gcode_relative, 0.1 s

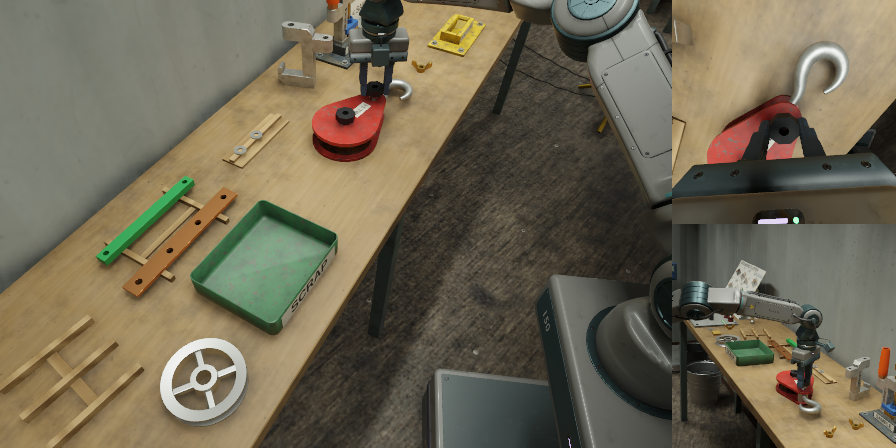R 476 -526 74, -1 0 -100, -98 -18 1, 36. Camera 465 313 639, 7 -63 -77, -99 -12 1

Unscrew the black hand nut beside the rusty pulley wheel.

G91 G1 X-0.3 Y-0.3 Z0.0 A0.0 B0.0 C0.0 S50.3
